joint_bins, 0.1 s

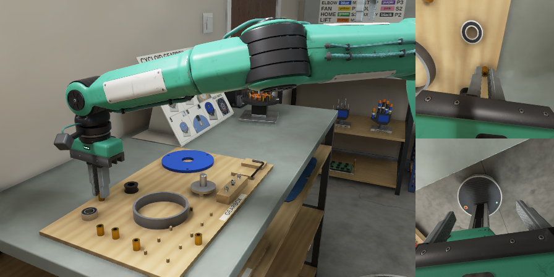R joints 142 42 -100 125 -44 89 -100, 347 -137 377, 0 1 -100, 0 -100 -1, 110. L joints 94 65 -114 53 -76 75 -96, 600 716 32, 0 0 -100, 99 15 0, 12. Torso joints 619. Base. Camera -23 1126 403, 59 -74 -33, -78 -62 0

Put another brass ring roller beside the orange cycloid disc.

128 128 128 128 128 128 128 255 132 129 129 131 126 132 130 0 128 128 128 128
